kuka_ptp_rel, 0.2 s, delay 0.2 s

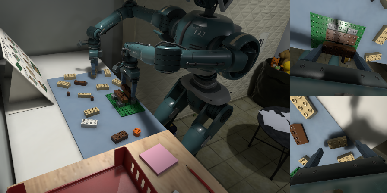R joints 97 82 -116 106 -94 72 -128, 378 -435 54, 0 0 -100, -46 -89 0, 104. L joints 94 -8 -106 93 93 -74 99, 326 -121 79, 1 0 -100, -1 -100 0, 94. Torso joints 341. Base. Camera 795 682 659, -49 -68 -55, -85 52 11

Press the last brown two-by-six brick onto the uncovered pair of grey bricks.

L: GRIP(84.8)
